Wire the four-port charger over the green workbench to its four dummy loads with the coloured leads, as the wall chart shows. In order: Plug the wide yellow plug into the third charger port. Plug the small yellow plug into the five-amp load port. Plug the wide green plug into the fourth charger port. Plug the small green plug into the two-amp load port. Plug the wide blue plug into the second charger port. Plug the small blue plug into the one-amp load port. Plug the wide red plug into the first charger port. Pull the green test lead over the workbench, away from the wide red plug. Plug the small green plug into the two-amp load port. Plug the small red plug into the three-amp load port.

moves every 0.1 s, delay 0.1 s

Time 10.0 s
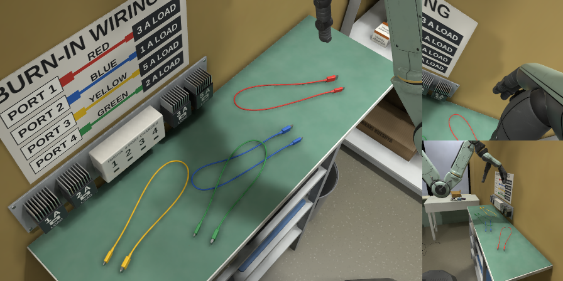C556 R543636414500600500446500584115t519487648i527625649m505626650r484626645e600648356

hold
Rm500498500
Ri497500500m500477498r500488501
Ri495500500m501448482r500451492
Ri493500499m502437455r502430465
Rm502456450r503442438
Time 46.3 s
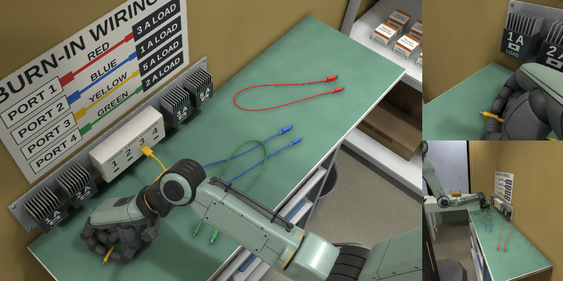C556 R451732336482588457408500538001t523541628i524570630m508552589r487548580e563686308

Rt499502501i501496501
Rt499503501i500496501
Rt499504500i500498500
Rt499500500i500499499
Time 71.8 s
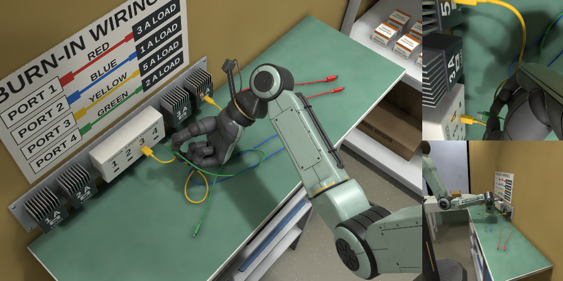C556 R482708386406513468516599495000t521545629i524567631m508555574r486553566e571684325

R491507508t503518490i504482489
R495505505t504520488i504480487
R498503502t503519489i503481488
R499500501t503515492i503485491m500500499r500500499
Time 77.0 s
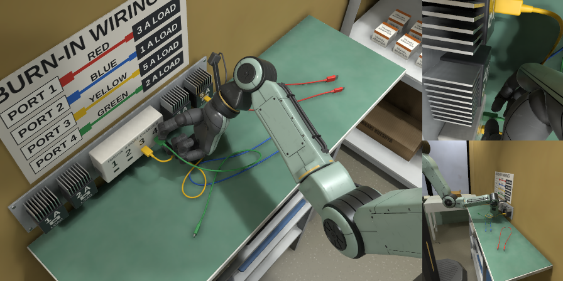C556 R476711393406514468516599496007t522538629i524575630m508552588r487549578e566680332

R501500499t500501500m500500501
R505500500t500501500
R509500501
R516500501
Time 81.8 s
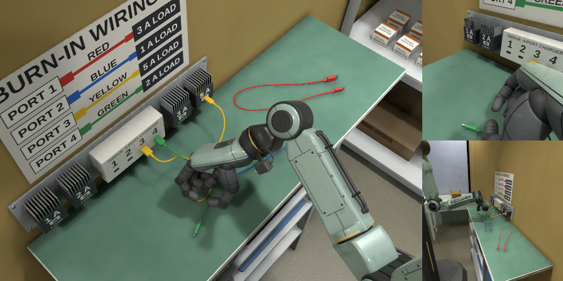C556 R500718360482588455407501538006t522538629i524575631m508552590r487549580e580689305

R500504499501500500500
hold
hold
R498500495500499500500
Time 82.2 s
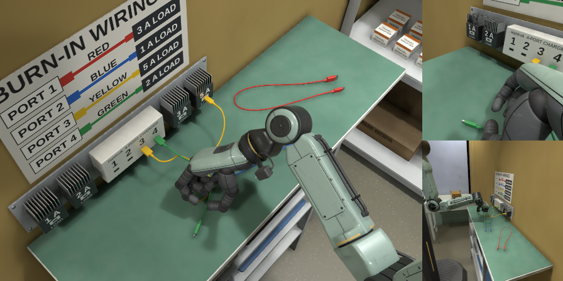C556 R500720359483588456407500537006t522538629i524575631m508552590r487549580e581689304

R496502489500498500500
R494506486500497500500
R494510485500497500500
R496515488
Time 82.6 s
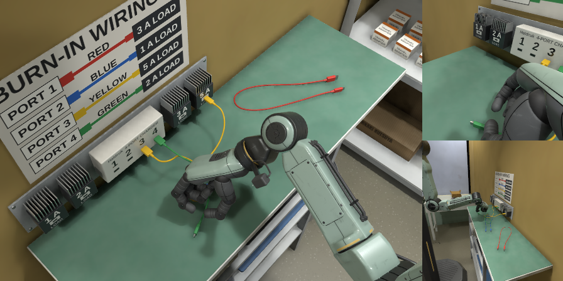C556 R498722355484588456406500534006t522538629i524575631m508552590r487549580e581689302

R497517492500499501500
R498515496
R499513499
R500510500500500500500
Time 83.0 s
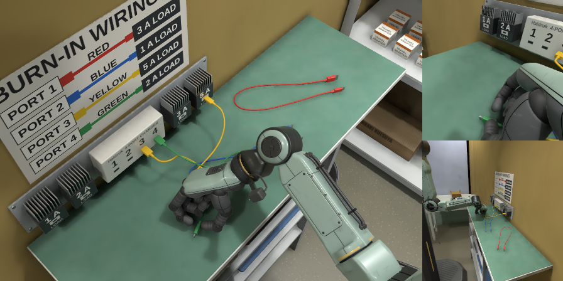C556 R497728352484588456405500532006t522538629i524575631m508552590r487549580e583690300

R500507500
R500506500
R501505499
R501503499
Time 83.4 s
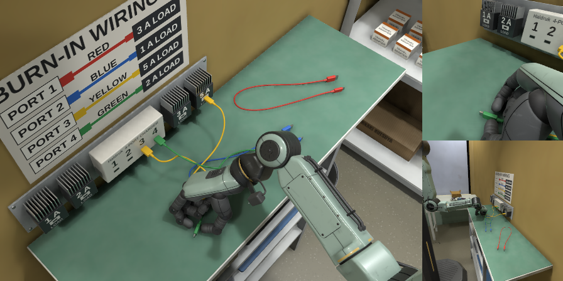C556 R496732352484588455405500532006t523538629i524575631m508552590r487549580e583690300

R500503499
hold
Rt499499501
Rt499500501i500498500
Rt499504501i500495500
hold
Ri500495500
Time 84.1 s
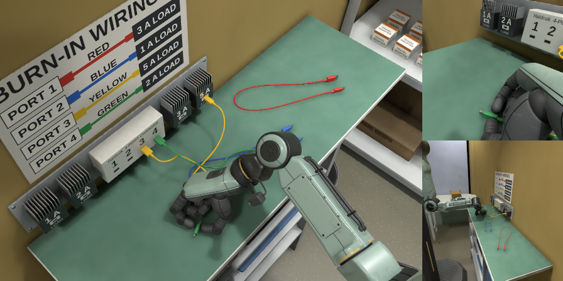C556 R497732351484588456405500532004t523540628i524573631m508552590r487549580e583690300

Rt499503500i501495500
Ri501495500
Rt499503500i501495500
Rt499500500i500499499
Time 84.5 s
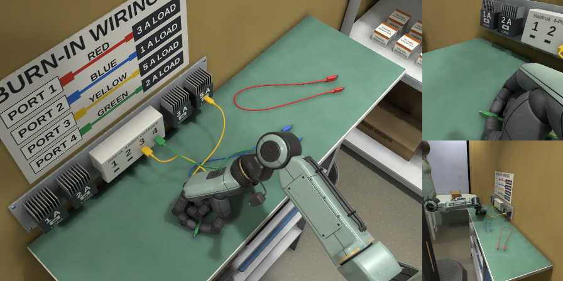C556 R497732351484588456405500532000t523543628i525567631m508552590r487549580e583690300

Rt499502499i500498498m500500497r500500497
Rt500504498i501496497m500499496r500500496
R500502500
R500498500t500505499i501495498m500500496r500500497
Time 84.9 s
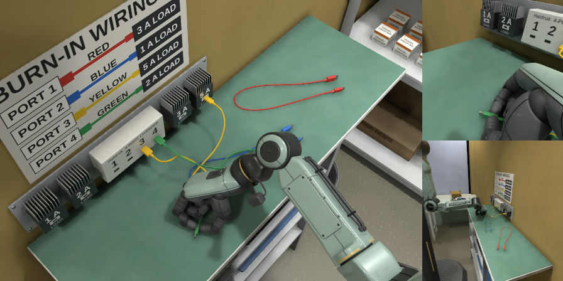C556 R497732351484588456405500532000t523544628i525566630m508552587r487549577e583690300

R500492500m500500496r500500497
R500484500t500504499m500500496r500500497
R500479500t500502499i500497498m500500496r500501497
R500480500t500501500i500498499r500501497
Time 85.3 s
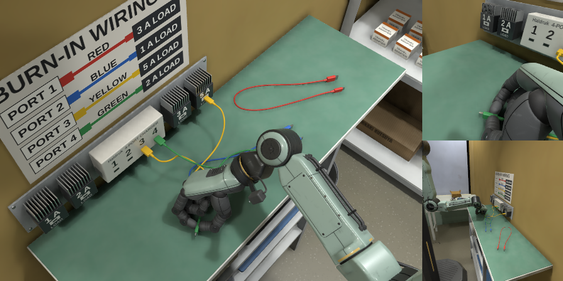C556 R497729351485588456405500532000t523544628i525566631m508552582r487549573e583690300

R500484500t500502499i500497498m500501498r500501498
R499491500t500502499i500498499r500501499
Rm500501500
Rm500500501r500500501
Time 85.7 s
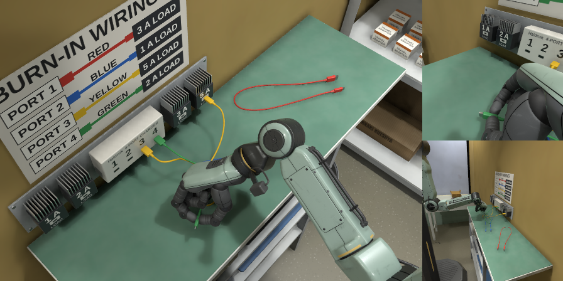C556 R497722351485588456405500532000t523544628i525566631m508553579r487550570e582690301

hold
R500499500499500500500i501497498m500500502
R499494500498501500500t501506498i501494497m500500501
R498489500496504499500t502509496i502491495m500501499r500500499
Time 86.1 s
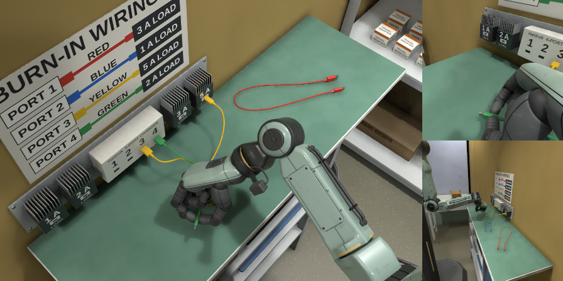C556 R496721351484588455405500532000t523544628i525566631m508553581r487550571e582690301

R496487499492507498500m500501497r500501498
R494488497489509497500t501509496i502490495m500500497r500501497
R492490497488511497500t501510495m500500497
R492491497487511497500i501489494
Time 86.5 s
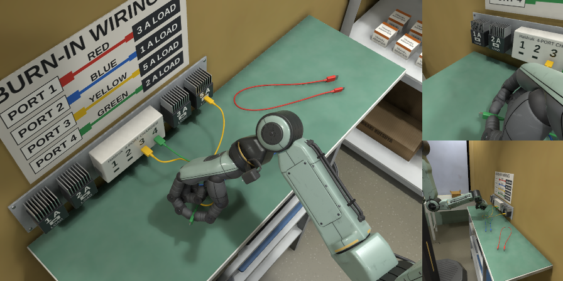C556 R494716350482582446410508543000t523544628i526565631m508553578r487551569e581689303

R493492497487511497500t502512494i502488493m500501499
R493493497487512497500t503515492i503486491r500501499
R492494497487512497500t503517491i503484489
R492495497487512497500t502514493i500486491m500500499
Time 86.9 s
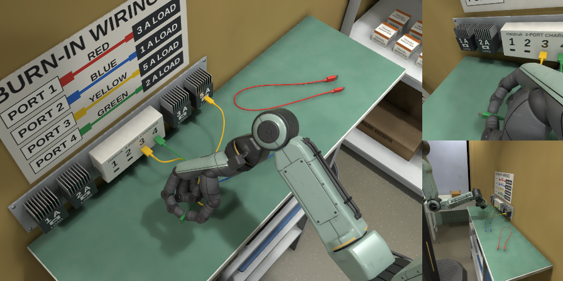C556 R490712348474571434420523555000t523545628i527565631m508554576r487552568e580689304

R492495497487512497500t503516491i502484489
R492495497487511497500t504518489i503482487
R492495497487511497500t504520488i504480486
R492496497487512496500t504519489i504482487
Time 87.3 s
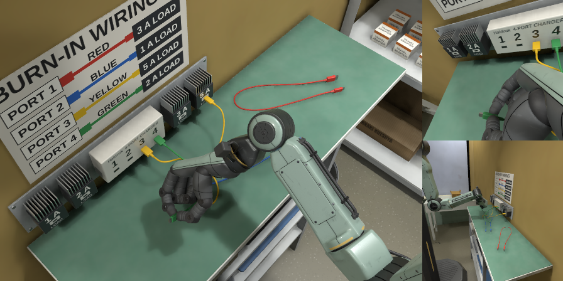C556 R486709347465558426432539562000t522545628i526565631m508554575r487552567e579689304

R492496497487512496500t503515492i502485490
R492496497487511496500t504517490i504483488
R492496497487511496500t504519489i504481487
R491497497487512496500t504520488i504480486
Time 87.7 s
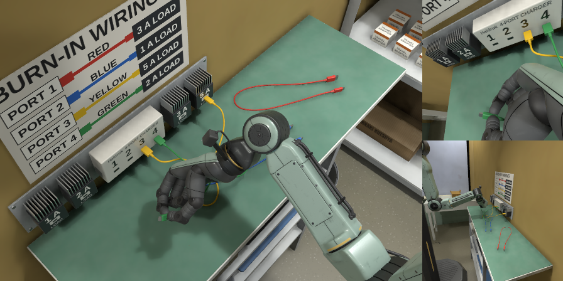C556 R482707345455545423447556564000t522545628i525565631m508554575r487552567e579689304

R491497497487512496500
R492497496487511496500
R492497496488511496500t504521487i505479485
R491497497487511496500t503520489i504480487
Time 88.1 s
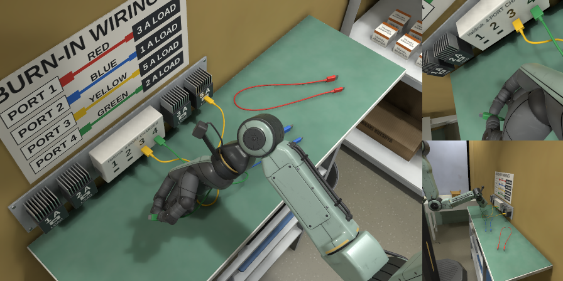C556 R478705344444533424462571559000t522545628i525565631m508554575r487552567e578689304

R491497498487512496500t503520488i504480486
R491498497487512495500t504521487i505479485
R491498497487511495500
R491498497487511495500
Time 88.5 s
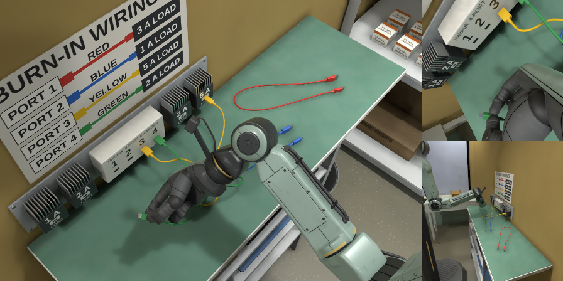C556 R473703342432522430478585548000t522545628i525565632m508554575r487552567e578689304

R491498497487511495500
R491498498488511495500
R490499498488511495500t503520489i504480487
R490499498487511495500t503519489i504481487
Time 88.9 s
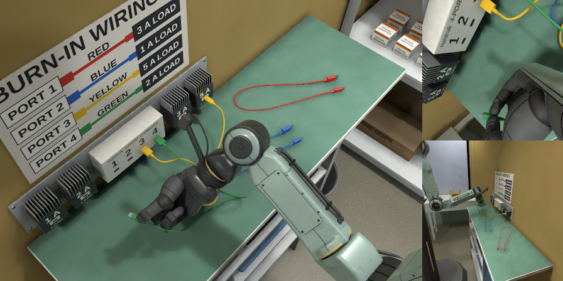C556 R469702342422515439492594533000t522545628i525565632m508554575r487552567e577689304

R490499499487511495500t502516492i503484490r500500499
R490499499488511495500t503518490i504482488
R489500499488511495500t503520488i504480486
R488501499488511495500t504522487i505478485
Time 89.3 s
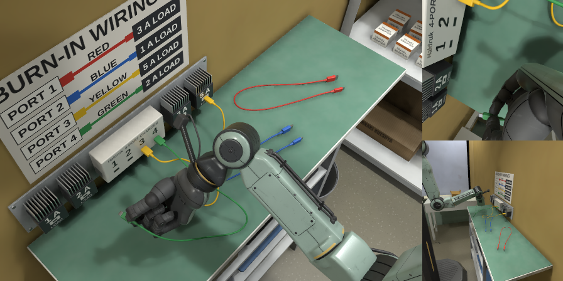C556 R464702342414511451504599514000t522545629i525565632m508554575r487552567e575689305

R488503500488511495500t503518490i504481488
R487504501488510495500i504482488
R487506504490508495500t502514492i503485490m500501499
R487508506493506496500t502511495i502488493
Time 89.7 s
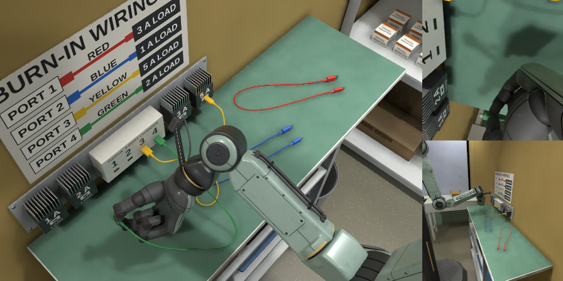C556 R458703342407510464513599495000t522545629i525565632m508554575r487552566e572688306

R487508509497504498500
R486506512m500499501
R486505514500500500500t502513493i503486491r500500501
R486506514t502512494i503487492
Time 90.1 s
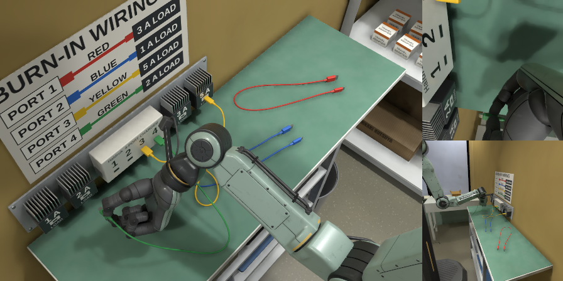C556 R451706347406511467515598489000t521545629i525565632m508554575r487552566e567687310

R487508513i502488492
R488508512t502513493i503486491
R491506509t503515492i504484490
R494505505t503517490i504483488
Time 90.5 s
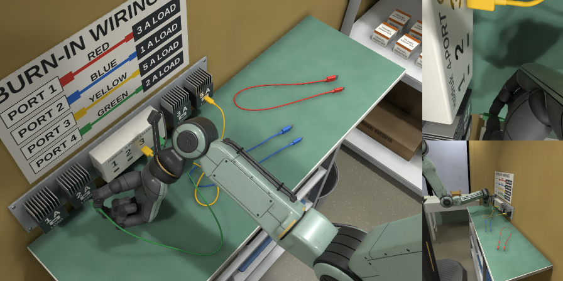C556 R445710353406511467515598489000t521545629i525565632m508554575r487552567e561684315

R497502503t503517491i504483489
Rt503513494i503487492m500501499r500500499
Rt502511495i502488493
hold
Rm500500501
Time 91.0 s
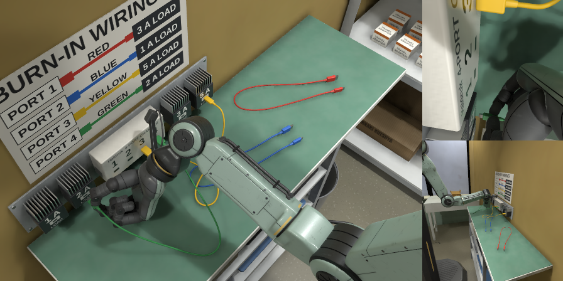C556 R444711354406511467515598489000t521545629i525565632m508555575r487552567e560684317

hold
R499501502
R498501504
R497501504
R497500502
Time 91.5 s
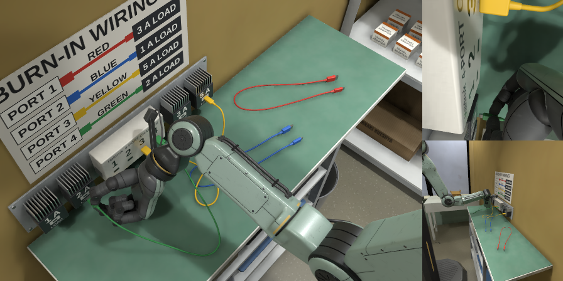C556 R444711355406511467515598489000t521545629i525565632m508555576r487552566e559683317

R498499501
R498499501
R498501500
R497501499
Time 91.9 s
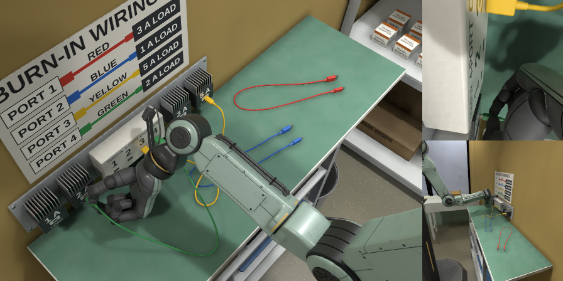C556 R443711355406511467515598490000t521545629i525565632m508555576r487552566e558683318

R497501498t503513493i503487491r500500501
R497501499t503515492i503485490
R498500501t503518491i504483489
R498500503t503520489i504481487
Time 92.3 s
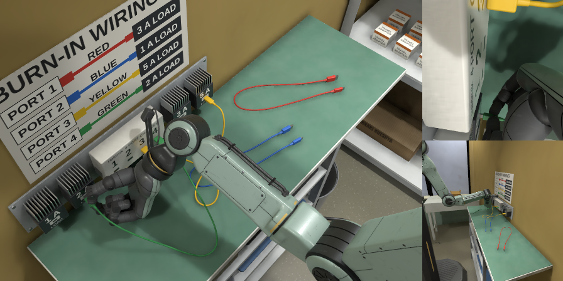C556 R442711355406511467515598490000t522545629i525565632m508555576r487552567e558683318

R498500504t504521487i505479485
R497499504t505522487i505478485
R496499504
hold
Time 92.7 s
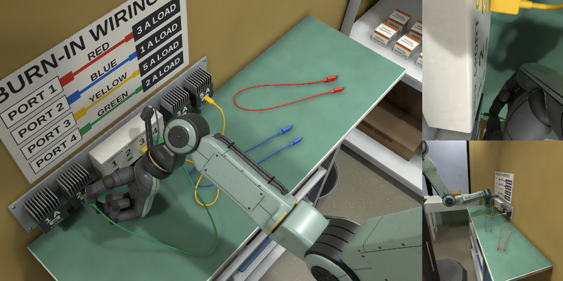C556 R442711356406511467515598489000t521545629i525565632m508555576r487552567e558683318

hold
R496500504
R495500505
R495499505
R494499505
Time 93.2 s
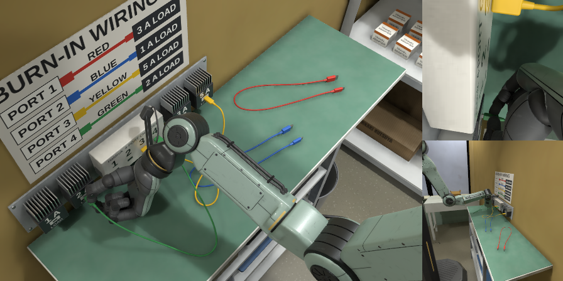C556 R442711356406511467515598489000t520545629i525565632m508555576r487552567e557682319

hold
R495499504
R494499504
R494499505
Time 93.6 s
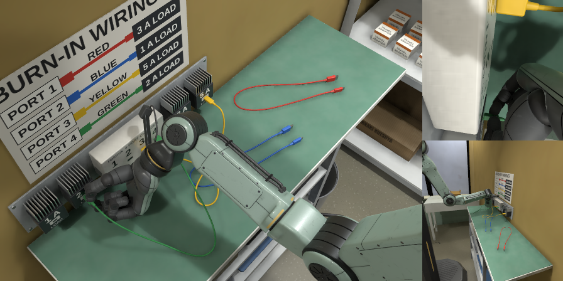C556 R441711357406511467516598489000t520545628i525565632m508555576r487552567e556682319

hold
hold
R496500502
R498501501
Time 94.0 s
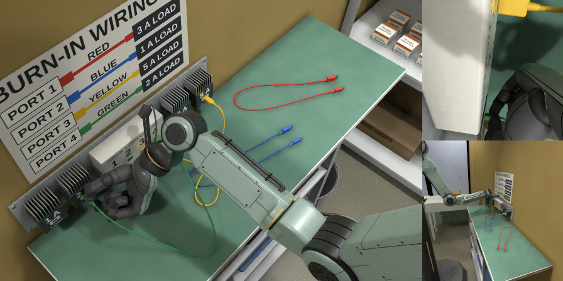C556 R441711357406511467516598489000t519545628i525565632m508555576r487552567e556682320

R500501499
R502501498
hold
hold
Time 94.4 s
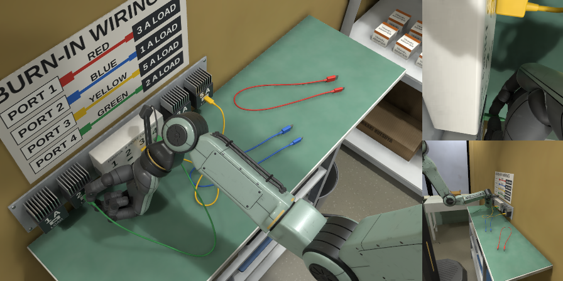C556 R441711357406511468515598490000t520545629i525565632m508555576r487552567e557682319

R501501498
Rt504516491i503485488m500499503r500499503
Rt503503497i501499495m500499507r500497508
Rt502493500i499509498m500498511r500499508
Rt501492501i498511499m500500507r500498508
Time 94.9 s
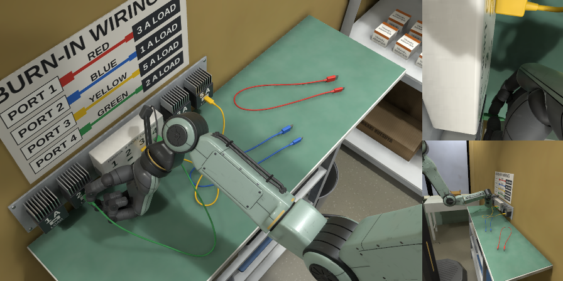C556 R441711356406511467515598490000t521545628i526565631m508554579r487550571e557682319

Rt501492501i498510501m500500507r500499505
Rt500497500i499504500
Ri499500500
R501499500t500501500i500499500
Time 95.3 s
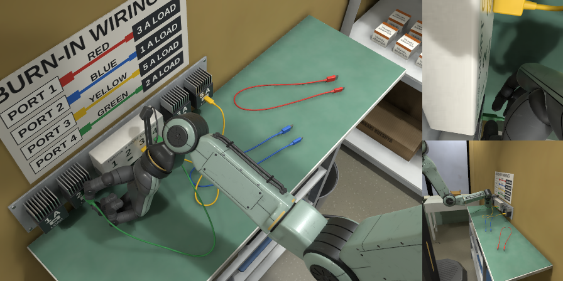C556 R442711356406511467515598489009t522537629i524576630m508553588r487549579e557682319

R504499500
R509500501
R517500501
R522500500
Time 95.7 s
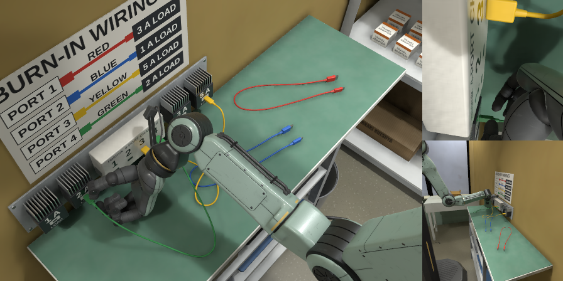C556 R445711356406511467516598489008t522538629i524576630m508553590r487549579e559683318

R522500498
R519500497
R511500498
hold
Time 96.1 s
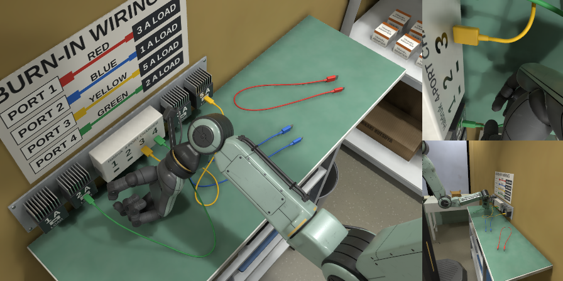C556 R454711356406511468515598490008t522538629i524576630m508553590r487549579e565685315

hold
hold
R504490499502500500500
R510480499504499500500
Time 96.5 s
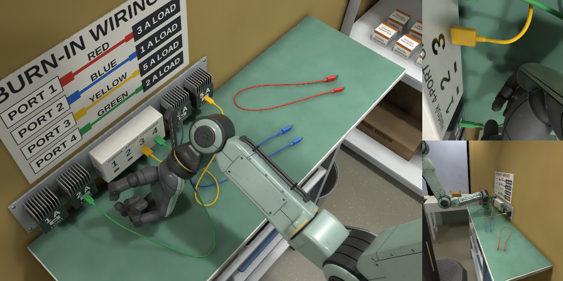C556 R454711356406511467515598490008t522538629i524576630m508553590r487549579e565686314

R516477502509497499500
R521479505513495498500
R522483508515494497500
R521487510516493497500
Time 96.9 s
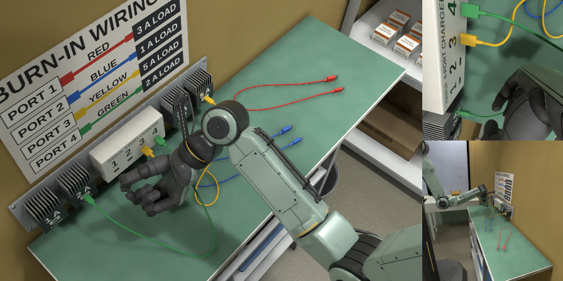C556 R462701357408519465518598506008t522538629i524576630m508553590r487549579e568686313

R521491511516493497500
R521493512515493496500
R520495512515492495500
R520496512515492495500
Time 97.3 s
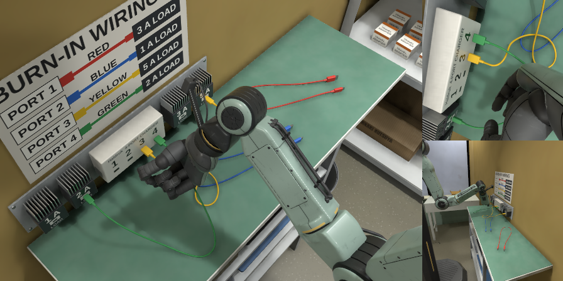C556 R472698362414533461521593531008t522538629i524576630m508553590r487549579e570687312

R520497512515492495500
R519498512515492494500
R519498512514492493500
R519498512514492493500
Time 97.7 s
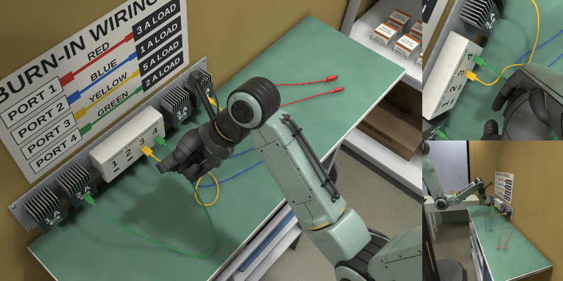C556 R481697367422549460523581554008t522538629i524576630m508553590r487549579e570687313

R519499513513491493500
R519500513513491492500
R519500513513491492500
R518500512513491491500
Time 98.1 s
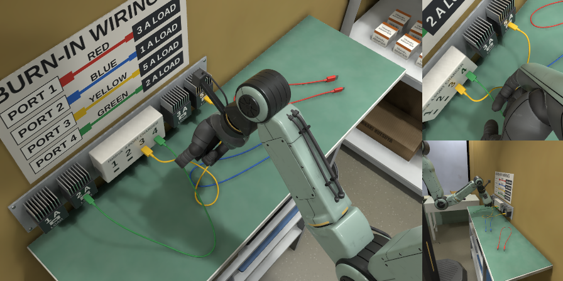C556 R490698373434565462522565573008t522538629i524576630m508553590r487549579e571687313

R518501512512491491500
R518501512512491491500
R518502513512491490500
R518502513511491489500
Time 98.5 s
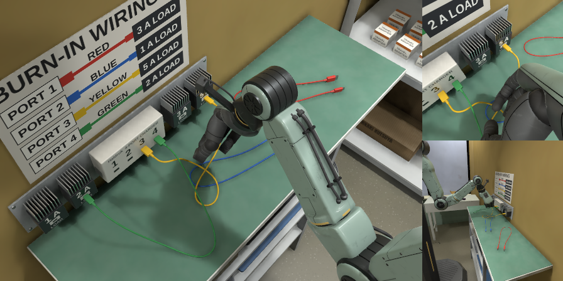C556 R499699379449580467518547586008t522538629i524576630m508553590r487549579e571687313

R518502512510491489500
R518502512510491489500
R518502513510491488500
R517503513510491488500
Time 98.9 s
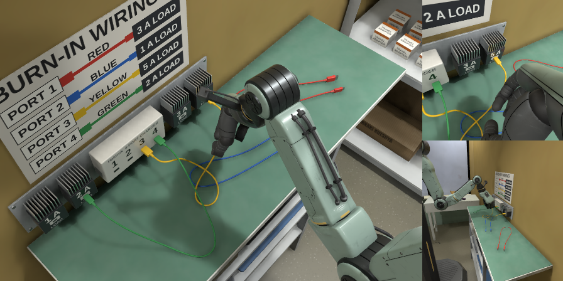C556 R508700386468591475511530595007t522538629i524576630m508553590r487549579e572687313

R517504512509491488500
R517504512509491487500
R517504512509492487500
R517504512508492487500
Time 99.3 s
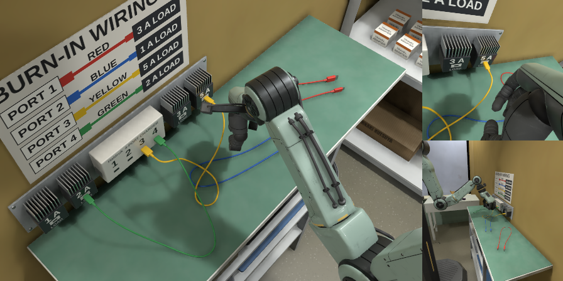C556 R517702392489598486502515599007t522538629i524576630m508553590r487549579e572687313

R517504512507491486500
R517505512507491486500
R517506512507492485500
R517506512507493485500
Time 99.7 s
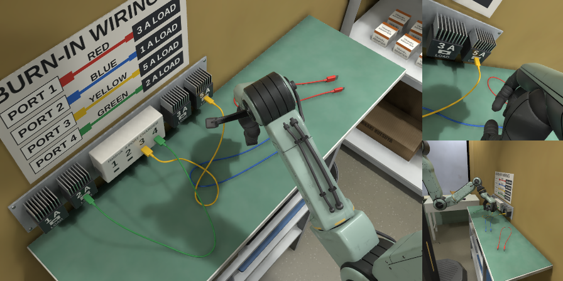C556 R525704398511599496490505599008t522538629i524576630m508553590r487549579e573687312

R516506512506492485500
R516507512505492485500
R516507512505493485500
R517508512505493485500
